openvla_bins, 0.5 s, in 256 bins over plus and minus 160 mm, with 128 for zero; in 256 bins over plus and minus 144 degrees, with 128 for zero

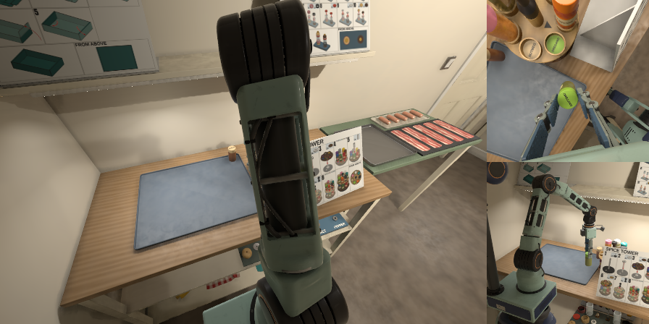R 56 27 748, 0 74 67, 87 33 -37, 42. Base. Head -20 43. Camera 1577, 0 -73 -68

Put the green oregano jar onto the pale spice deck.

156 45 118 128 128 128 62 128 128 128 128 128
